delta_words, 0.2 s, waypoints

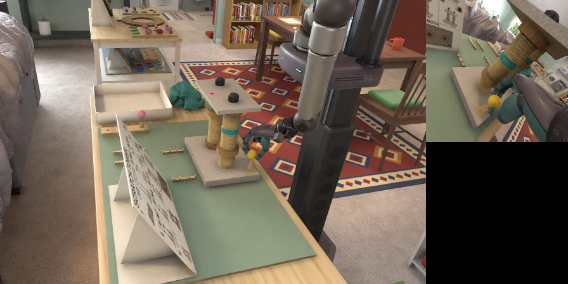R 187 657 1046, -17 98 13, -78 -22 58, 26, tips 15 25 124, 24 65 126, 7 66 125, -10 43 56, -22 42 51. Base. Camera 773, 4 51 86, 100 -8 0

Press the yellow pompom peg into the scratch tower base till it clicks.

R right 1 down 7 tipaway 0 close 15t504532489i497482494m499486494r500500500l500500500 B500500500
